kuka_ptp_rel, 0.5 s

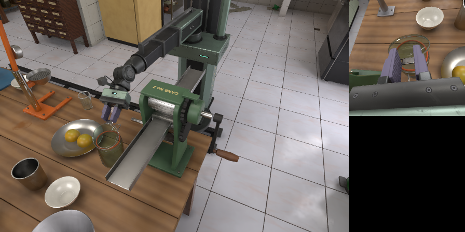R joints 2 130 130 25 -29 152, 871 4 207, 88 17 -44, 18 -98 0, 24. Torso joints 577. Base. Camera 1282 440 755, -66 -29 -70, -41 91 2

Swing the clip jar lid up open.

PTP_REL {A1 -0.57, A2 15.3, A3 15.3, A4 17.68, A5 10.30, A6 -16.30}
GRIP(22.1)
